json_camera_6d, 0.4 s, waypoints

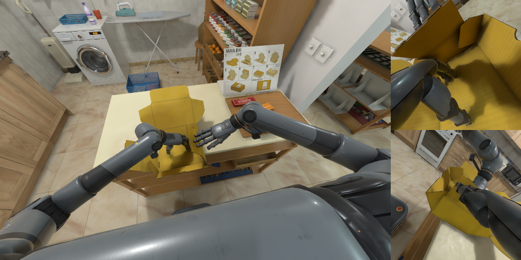R 103 63 628, -8 58 81, -98 9 -16, 29, tips 58 103 74, 33 143 96, 6 153 101, -22 144 97. L -96 104 698, -1 57 82, -93 30 -22, 84, tips 17 2 124, 28 -97 125, 6 -100 123, -17 -97 121. Base. Head -12 55. Camera 1489, 0 -58 -82
{"right": {"position": [0.103, 0.063, 0.628], "rotation": [0.161, 0.810, -0.563, -0.984, 0.087, -0.156], "gripper": 0.029, "thumb": [0.058, 0.103, 0.074], "index": [0.033, 0.143, 0.096], "middle": [0.006, 0.153, 0.101], "ring": [-0.022, 0.144, 0.097]}, "left": {"position": [-0.096, 0.104, 0.698], "rotation": [0.374, 0.765, -0.524, -0.927, 0.305, -0.217], "gripper": 0.084, "thumb": [0.017, 0.002, 0.124], "index": [0.028, -0.097, 0.125], "middle": [0.006, -0.100, 0.123], "ring": [-0.017, -0.097, 0.121]}, "base": [0.000, 0.000, 0.000], "head": [-0.209, 0.959]}

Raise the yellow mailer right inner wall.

{"right": {"position": [0.082, 0.063, 0.631], "rotation": [0.162, 0.810, -0.564, -0.986, 0.110, -0.126], "gripper": 0.029, "thumb": [0.058, 0.103, 0.074], "index": [0.033, 0.142, 0.096], "middle": [0.006, 0.154, 0.100], "ring": [-0.022, 0.144, 0.097]}, "left": {"position": [-0.099, 0.111, 0.704], "rotation": [0.371, 0.760, -0.534, -0.928, 0.284, -0.241], "gripper": 0.081, "thumb": [0.017, 0.001, 0.124], "index": [0.028, -0.096, 0.125], "middle": [0.006, -0.097, 0.125], "ring": [-0.017, -0.097, 0.121]}, "base": [0.000, 0.000, -0.001], "head": [-0.212, 0.957]}
